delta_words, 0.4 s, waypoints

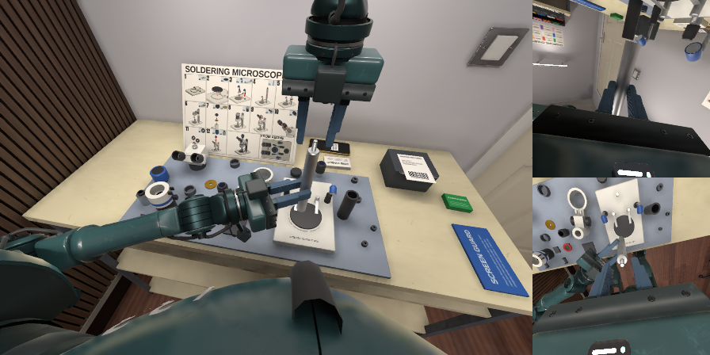R 79 189 275, 1 100 1, 98 -1 -18, 36. L 72 318 274, 95 0 30, -30 -1 95, 21. Base. Head 10 46. Camera 1342, 0 72 70, 100 0 0

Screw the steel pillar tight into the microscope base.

R right 3 down 52 away 2 tipleft 1 L up 1 tipaway 0 close 21 B500500500 E499500
